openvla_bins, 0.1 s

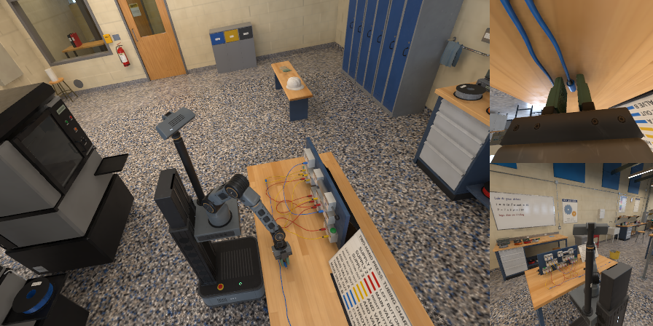R 218 544 1340, 25 92 30, 95 -28 9, 20. Base. Camera 1327, -15 -74 -65

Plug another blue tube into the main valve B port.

128 128 128 128 128 128 0 128 128 128
